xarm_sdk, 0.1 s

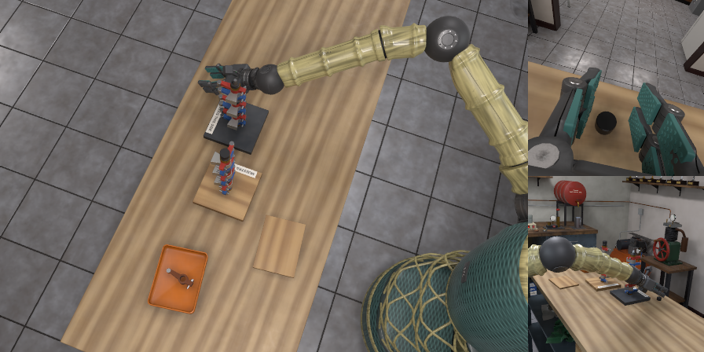R 1095 -310 58, 86 -1 -50, 0 -100 0, 44. Camera 689 436 1364, 9 -36 -93, -94 -35 4
arm.set_servo_cartesian([1095.3, -309.7, 58.2, 179.6, -59.7, 0.1])
arm.set_gripper_position(336)

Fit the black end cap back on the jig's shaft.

arm.set_servo_cartesian([1095.7, -310.1, 51.6, 179.6, -59.8, 0.0])
